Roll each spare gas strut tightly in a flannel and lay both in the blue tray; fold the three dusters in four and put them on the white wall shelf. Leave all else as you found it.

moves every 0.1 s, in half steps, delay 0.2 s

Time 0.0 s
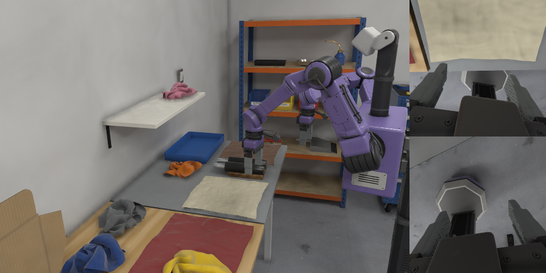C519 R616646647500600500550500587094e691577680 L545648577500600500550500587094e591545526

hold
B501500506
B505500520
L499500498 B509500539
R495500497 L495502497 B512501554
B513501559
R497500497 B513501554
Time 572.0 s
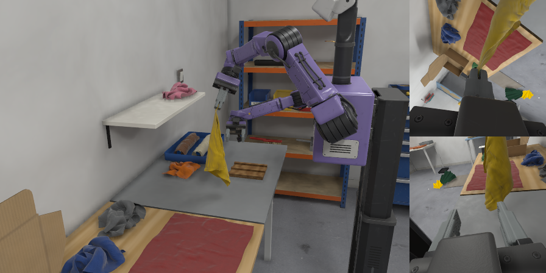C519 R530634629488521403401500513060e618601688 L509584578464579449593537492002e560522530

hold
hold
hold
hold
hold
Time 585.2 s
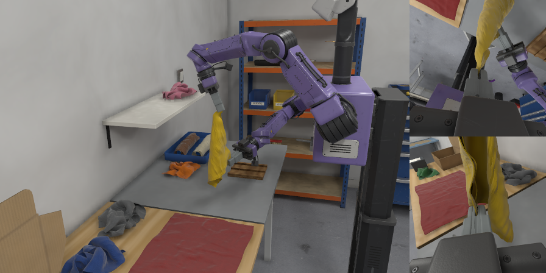C519 R520641581432526432429497570003e608610681 L513586574535593487508511599002e556523526

R528472571521468487500 L503514474504498505500
R531470574523466487500 L503516474504498505500
R529468568527472486500 L503518476506500505500
R521464556534482488500 L504522480
R515460542541494490500 L506524484505502503500
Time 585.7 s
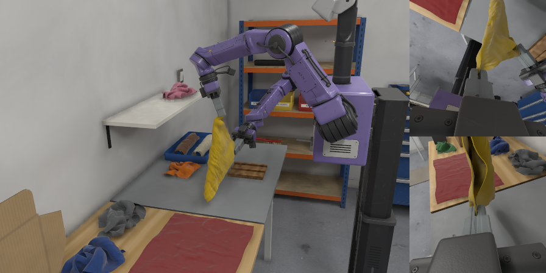C519 R526635596453542422413495550003e607577689 L514589568532594489506509599002e559520522

R512456532544500493500 L506526486503502503500
R511456528544504495500 L504526486505502503500
R509454529545504497500 L504526486505502503500
R509454531547504496500 L507526488505504503500
R510454533547504496500 L507528488505504503500
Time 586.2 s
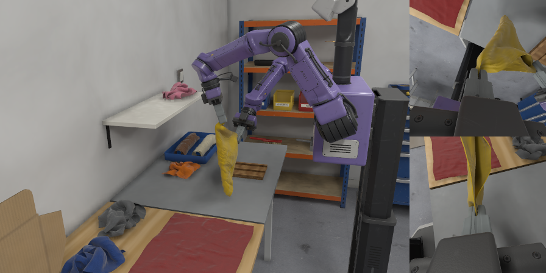C519 R530627604459565435411488544003e608546680 L515595565530595492508506600002e560518518

R510454533546504494500 L507528488
R511452530544506495500 L504528486505502503500
R509454529543504495500 L505524488505502503500
R509460524537504497500 L503520489
R512468519530502495500e532472453 L503518491503502503500
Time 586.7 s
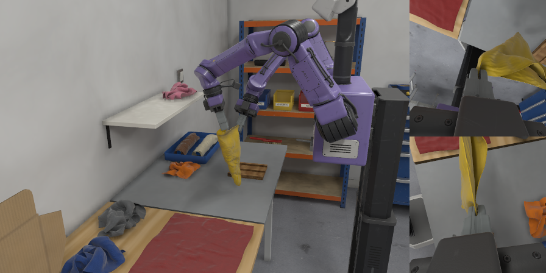C519 R532617610460583461412477541003e613519658 L516601562528596494510503599002e560517516

R510468520530502495500e529500512 L503518491
R508462527534502496500e527516546 L504522493503502503500
R503460530535504500500e520516546 L504520493502502501500
R501470523e513510528 L502514493
R499484511513504502500e505504511
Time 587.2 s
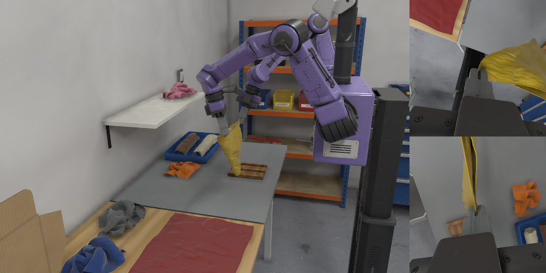C519 R534609614463591482411470535003e620513649 L517605560526596497511500599003e561517514

hold
hold
hold
L500500500
hold
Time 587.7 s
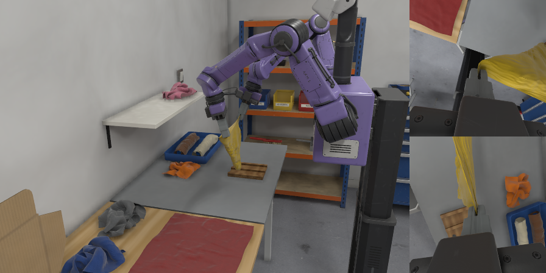C519 R534606616461592491412466534003e621515653 L517606560526596498512499599002e560516513

hold
hold
hold
hold
hold
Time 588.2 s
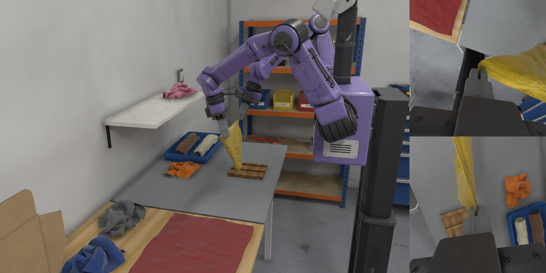C519 R534606616461592491412466534003e621515653 L517606560526596497512499599002e560516513

hold
hold
hold
R500502500484498501500
R500504500468496504500
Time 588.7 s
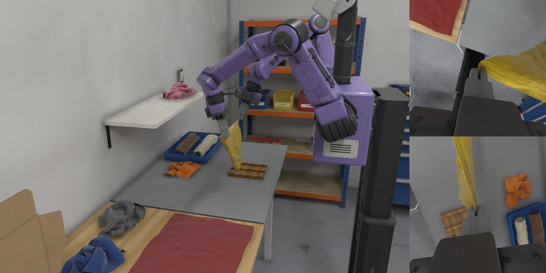C519 R534606616461592491412466534003e621515653 L517606560526596497512499599002e560516513

R501504502456494505500
R501504504450494507500
R503504503450494507500
R502502501448494507500
R502500499450494507500
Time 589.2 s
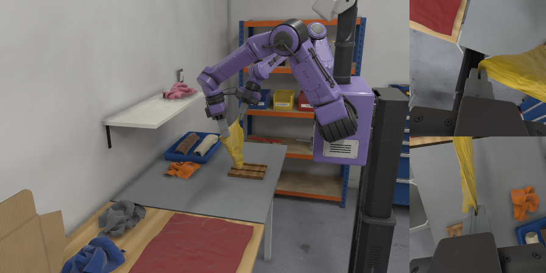C519 R534607616459585468412473539003e624524667 L517606560526596498512499599002e560516513

R501500502449494505500
R501498504449494505500
R502498506447494506500
R502496506448494507500
R502496506450496507500
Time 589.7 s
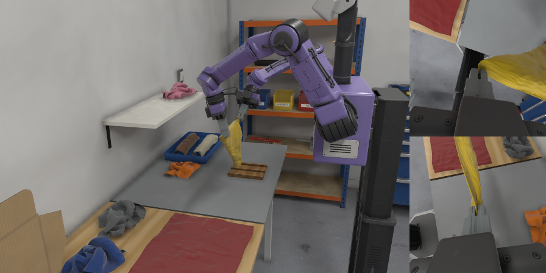C519 R534607616458567438411484543002e629547685 L517606560526596498512499599002e560516513

R500496506464498507500
hold
hold
hold
hold
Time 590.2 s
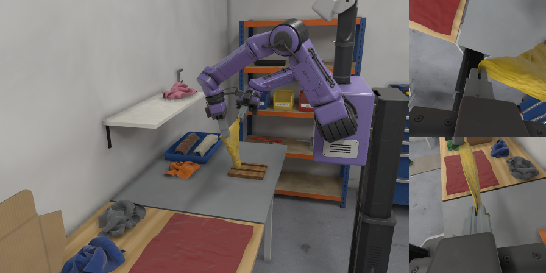C519 R534607616458547422410492543002e633564691 L517606560526596498512499599002e560516513

hold
hold
R502498506498500499509
hold
R502498506
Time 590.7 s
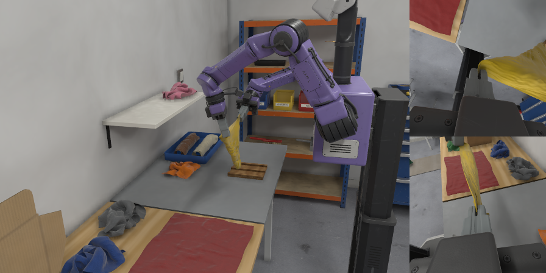C519 R534607616458546422410492543002e633565691 L517606560526596498512499599002e560516513

R502498506500500500500
R503498510
R503498511
R504498513
R504498513
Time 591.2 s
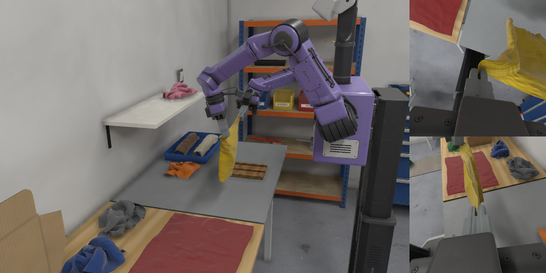C519 R534606618458546422410492543002e634566692 L517606560526596497512500599002e560516513

hold
hold
hold
hold
hold
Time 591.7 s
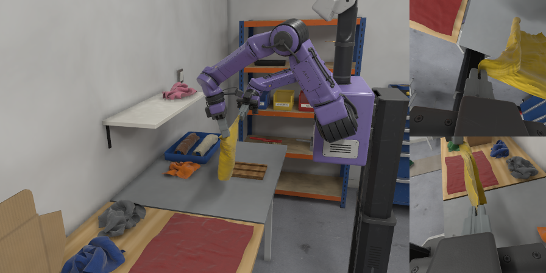C519 R535606620458546422410492543002e635567692 L517606560526596497512500599002e560516513

hold
hold
hold
hold
hold
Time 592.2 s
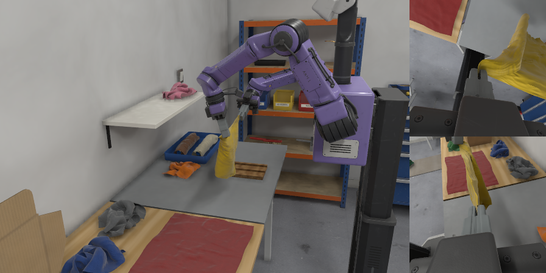C519 R535606620458546422410492543002e635567692 L517606560526596497512500599002e560516513

hold
hold
hold
hold
hold
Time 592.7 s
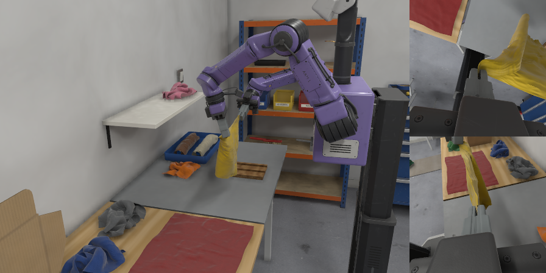C519 R535606620458546422410492543002e635567692 L517606560526596497512500599002e560516513

hold
hold
hold
hold
hold
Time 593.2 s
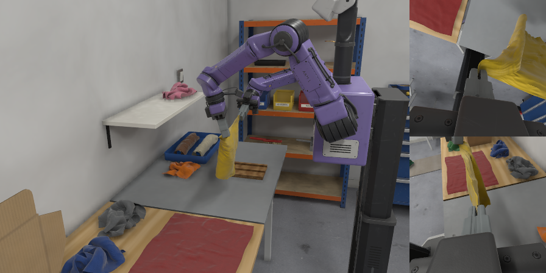C519 R535606620458546422410492543002e635567692 L517606560526596497512500599002e560516513

hold
hold
hold
hold
hold
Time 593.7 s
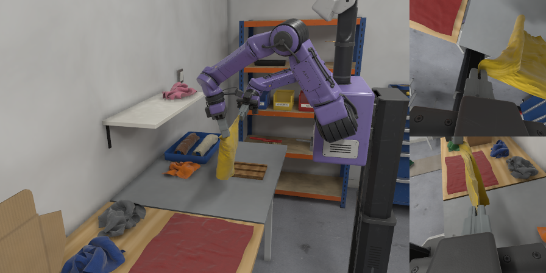C519 R535606620458546422410492543002e635567692 L517606560526596497512500599002e560516513

hold
hold
hold
hold
hold
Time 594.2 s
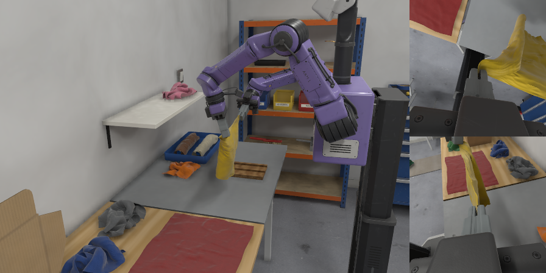C519 R535606620458546422410492543002e635567692 L517606560526596497512500599002e560516513

hold
R500500500508502500504 L499500498499484502500
R499500498518502497500 L501500498499468502500
R499500496525502494500 L501500498499456502500
R499500496527502494500 L501500498499452502500
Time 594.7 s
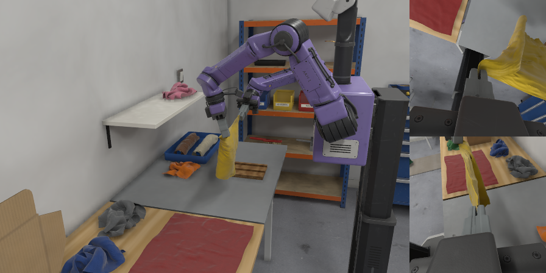C519 R535606620458548423410492543002e635567692 L517606560526597498508500600002e561516513

R499500496528504496500 L499500498499452502500
R499500498528504496500 L499500498499450502500
R499500498528504496500 L500500500499450502500
R499500498527502494500 L500500500499450502500
R499500498527502494500 L499500498499450502500
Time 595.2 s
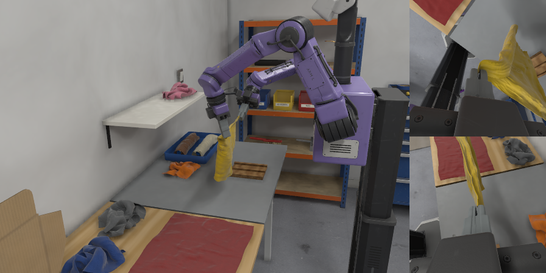C519 R535606619459563434411487543002e633557690 L517606560524597506474500597002e564514513

R499500498527502494500 L499500496498450501500
R499500498530502495500 L499500498498450501500
R499500498530504495500 L499500498499450502500
R499500498528504496500 L499500498497450503500
R499500498528502496500 L499498496497450503500
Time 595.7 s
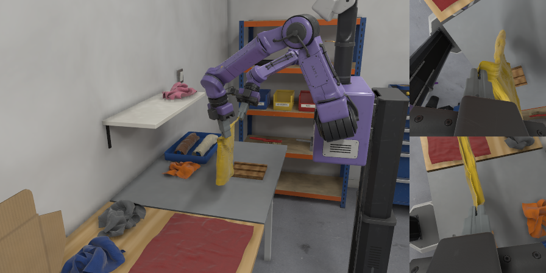C519 R534607618461576449411482541002e629544684 L517606560519597513442501582002e569513515

R501500498527502494500e480446456 L499500496497450503500
R500498500527502494500 L497500497499452502500
R500498500520502496500 L497500497499466502500
hold
hold
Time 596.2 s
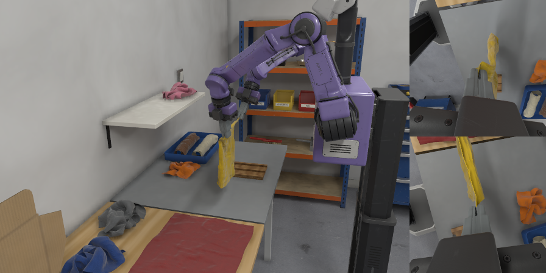C519 R534607618463586465411478539002e624532675 L517606560512598518418500557002e575511517

hold
hold
L499500498
hold
hold
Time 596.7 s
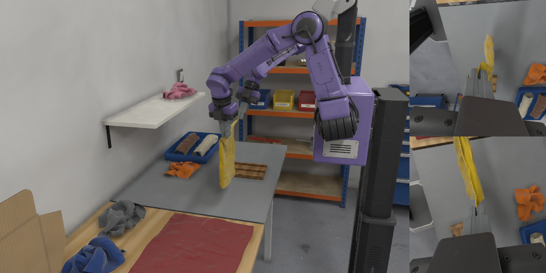C519 R534607618463587468411477539002e624529673 L517606560511598518415500553002e576511518

hold
hold
hold
hold
hold
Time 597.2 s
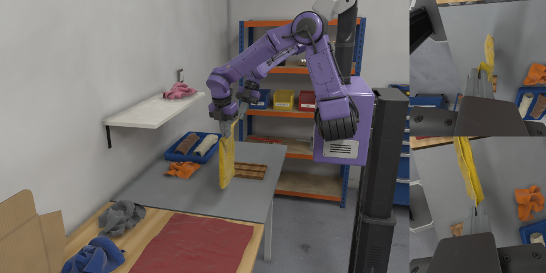C519 R534607618463587468411477539002e624529673 L517606560511598518415500553002e576511518

hold
hold
hold
hold
hold
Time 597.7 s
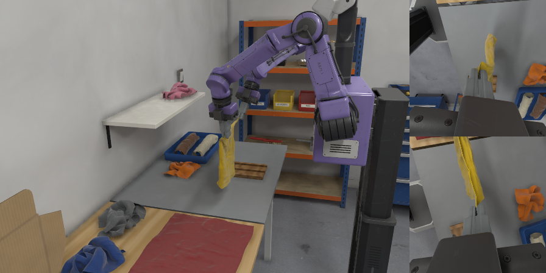C519 R534606618463587468411477539002e624529673 L517606560511598518415500553002e576511518

hold
hold
hold
hold
hold
R492482494516502499500e489472470 L499512504497514503500
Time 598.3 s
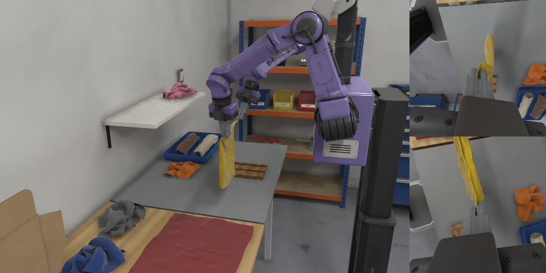C519 R534606618463587468411477539002e624529673 L517606560511598518415500553002e576511518

R481464487532502501500e476454447 L500524513495528504500
R473446479544502501500e467446433 L499534519494540506500
R470442476548502500500e461454432 L500538521494542506500
R470440476548502500500e457462436 L498538521492544509500
R470440478547502503500e456470438 L499536523492544509500
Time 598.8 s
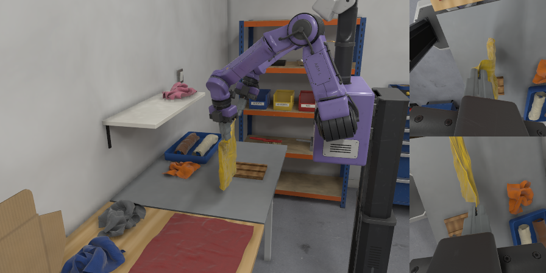C519 R531601616463591484411470535002e621524666 L517610562511598513425499566002e574512520

R470440478547502503500e452476439 L501536525492544509500e472514513
R473442479545502503500e453482443 L501534523494542508518e467514502
R480458483532502501500e466488458 L499524517497530505500e472510496
hold
hold
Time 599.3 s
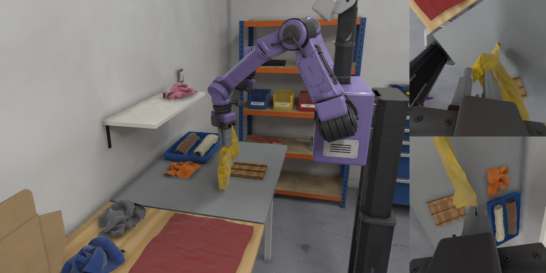C519 R525588611462591516412459524002e611517653 L517618567508600505449500586020e569515524

L503500503500502500520
hold
R500500500 L500500500501502502500
R497498497504500499500 L495500491500514506500
R497496497508500498500e488502493 L493500483502526512500
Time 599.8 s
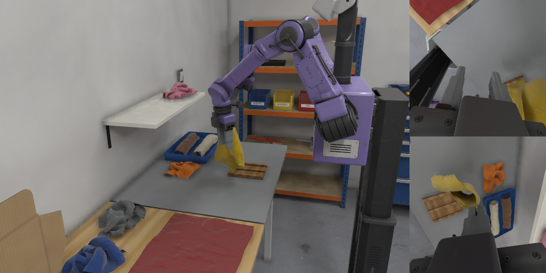C519 R524587611462591520412458523002e609516650 L517619568508600504453500588040e567516524

R497494497511500497500e486500488 L491500478500538515500
R498492499512500498500 L491500478501540516503
R496492499514500498500 L489500478501542516500
R495494497513500496500 L489500478501542518500
R495494497513500496500 L489500478501542518500
